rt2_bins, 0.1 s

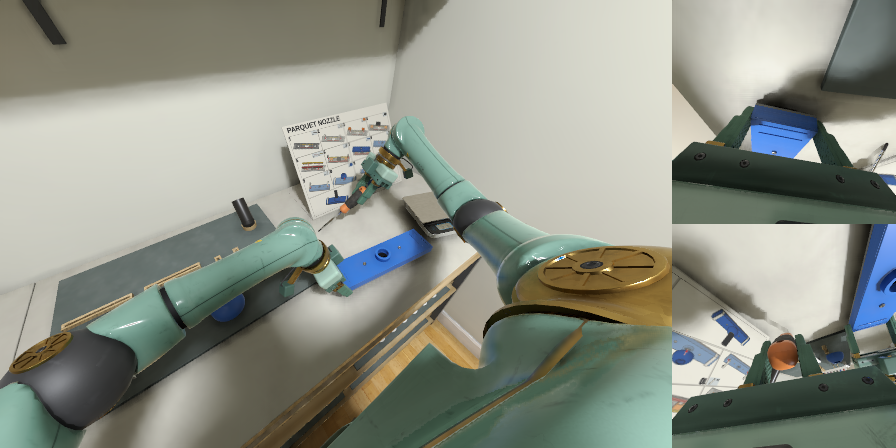R 548 -430 109, 18 54 -82, -95 31 0, 31. L 400 -241 28, -7 -43 -90, 99 -15 0, 79. Base. Head -37 44. Camera 154 -49 521, 57 -43 -70, -60 -80 0

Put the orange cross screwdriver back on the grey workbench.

0 127 125 122 116 132 128 193 128 128 128 128 128 128 94 128 128 128 128 128
